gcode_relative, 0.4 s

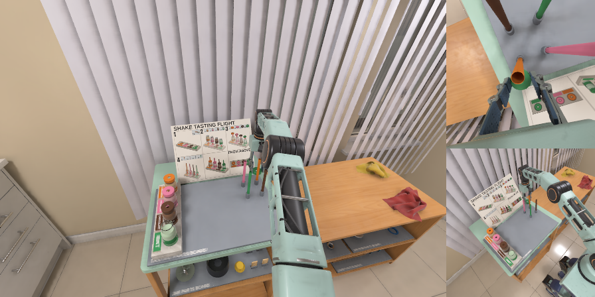R 689 -172 79, -5 1 -100, 4 100 0, 47. Base. Camera 7 120 699, 81 -14 -57, -17 -99 0

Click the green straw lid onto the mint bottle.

G91 G1 X0.3 Y2.8 Z2.1 A0.0 B0.0 C0.0 S36.6
